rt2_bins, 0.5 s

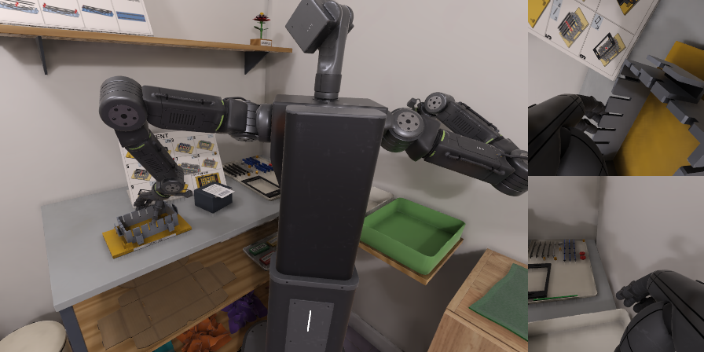R 322 -267 326, -11 51 -85, 98 18 -2, 81, tips 13 -10 103, 18 89 104, 3 90 105, -11 90 102, -24 88 86. L 81 552 64, -28 30 -91, -70 -72 -2, 81, tips 5 18 98, 16 -100 97, 4 -100 100, -10 -93 100, -23 -92 83. Base. Camera -677 96 578, 91 7 -40, 9 -99 4

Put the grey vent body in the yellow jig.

0 128 128 128 128 128 128 0 128 128 128 128 128 128 128 128 128 128 128 128 128 128 128 127 128 127 137 137 127 0 125 128 128 127 128 128 128 128 128 129 127 127 128 128 128 128 128 128
